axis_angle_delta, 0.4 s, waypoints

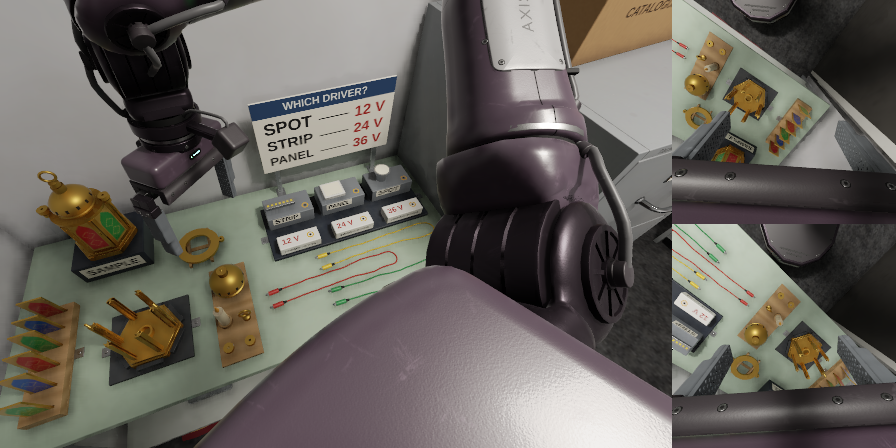R 420 -149 470, -5 11 -99, -31 94 12, 110. L 471 182 536, 0 0 -100, 0 100 0, 110. Base. Head -50 53. Camera 104 -57 816, 38 -46 -80, -77 -64 0

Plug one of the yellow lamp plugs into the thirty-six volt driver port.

right position: 1.4 2.0 -2.1; rotation: 0.42 -0.05 0.91 24.2
left position: 0.0 0.0 0.0
